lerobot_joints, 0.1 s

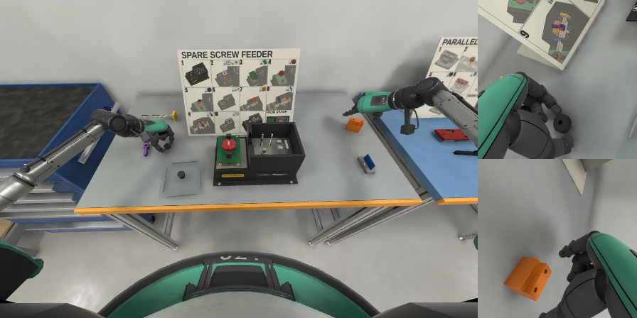R joints 55 54 -49 52 97 -51 -99, 624 -478 970, 47 -32 -82, 40 91 -12, 63, tips 15 -7 124, 15 100 126, 6 43 74, -10 40 66, -21 39 59. L joints 30 55 -38 94 63 -51 -6, 520 275 916, 1 0 -100, -87 48 -1, 19, tips 15 -23 124, 15 -70 126, 7 -44 74, -10 -40 66, -21 -39 59. Torso joints 364. Base. Head 0 52. Camera 86 0 1414, 59 0 -80, 0 -100 0
{"right_j1.pos": 55.0, "right_j2.pos": 53.6, "right_j3.pos": -49.0, "right_j4.pos": 52.3, "right_j5.pos": 96.6, "right_j6.pos": -50.9, "right_j7.pos": -99.2, "right_grip.pos": 66, "right_thumb_x.pos": 15.2, "right_thumb_y.pos": -6.8, "right_thumb_z.pos": 124.2, "right_index_x.pos": 15.1, "right_index_y.pos": 99.9, "right_index_z.pos": 125.6, "right_middle_x.pos": 6.1, "right_middle_y.pos": 43.4, "right_middle_z.pos": 74.3, "right_ring_x.pos": -9.9, "right_ring_y.pos": 40.4, "right_ring_z.pos": 65.8, "right_little_x.pos": -21.0, "right_little_y.pos": 39.2, "right_little_z.pos": 59.3, "left_j1.pos": 29.6, "left_j2.pos": 54.5, "left_j3.pos": -37.7, "left_j4.pos": 93.7, "left_j5.pos": 62.6, "left_j6.pos": -50.9, "left_j7.pos": -6.5, "left_grip.pos": 20, "left_thumb_x.pos": 14.8, "left_thumb_y.pos": -23.0, "left_thumb_z.pos": 124.5, "left_index_x.pos": 15.0, "left_index_y.pos": -69.7, "left_index_z.pos": 125.5, "left_middle_x.pos": 6.6, "left_middle_y.pos": -43.9, "left_middle_z.pos": 74.2, "left_ring_x.pos": -9.8, "left_ring_y.pos": -40.1, "left_ring_z.pos": 65.8, "left_little_x.pos": -21.1, "left_little_y.pos": -39.3, "left_little_z.pos": 59.4, "t1.pos": 364.4, "forward.pos": 0.0, "left.pos": 0.0, "turn_left.pos": 0.0, "pan.pos": -0.1, "tilt.pos": 52.0}

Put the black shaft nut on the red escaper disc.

{"right_j1.pos": 55.0, "right_j2.pos": 53.6, "right_j3.pos": -49.0, "right_j4.pos": 52.3, "right_j5.pos": 96.6, "right_j6.pos": -50.9, "right_j7.pos": -99.2, "right_grip.pos": 66, "right_thumb_x.pos": 15.4, "right_thumb_y.pos": -6.9, "right_thumb_z.pos": 124.2, "right_index_x.pos": 15.1, "right_index_y.pos": 99.3, "right_index_z.pos": 125.6, "right_middle_x.pos": 6.1, "right_middle_y.pos": 43.3, "right_middle_z.pos": 74.3, "right_ring_x.pos": -10.0, "right_ring_y.pos": 40.3, "right_ring_z.pos": 65.4, "right_little_x.pos": -21.4, "right_little_y.pos": 39.1, "right_little_z.pos": 58.8, "left_j1.pos": 29.6, "left_j2.pos": 54.5, "left_j3.pos": -37.7, "left_j4.pos": 93.7, "left_j5.pos": 62.6, "left_j6.pos": -50.9, "left_j7.pos": -6.4, "left_grip.pos": 13, "left_thumb_x.pos": 14.8, "left_thumb_y.pos": -27.9, "left_thumb_z.pos": 124.5, "left_index_x.pos": 15.0, "left_index_y.pos": -64.3, "left_index_z.pos": 125.5, "left_middle_x.pos": 6.6, "left_middle_y.pos": -43.9, "left_middle_z.pos": 74.3, "left_ring_x.pos": -9.8, "left_ring_y.pos": -40.3, "left_ring_z.pos": 65.9, "left_little_x.pos": -20.8, "left_little_y.pos": -39.1, "left_little_z.pos": 58.7, "t1.pos": 364.4, "forward.pos": 0.0, "left.pos": 0.1, "turn_left.pos": 0.0, "pan.pos": -0.1, "tilt.pos": 52.0}
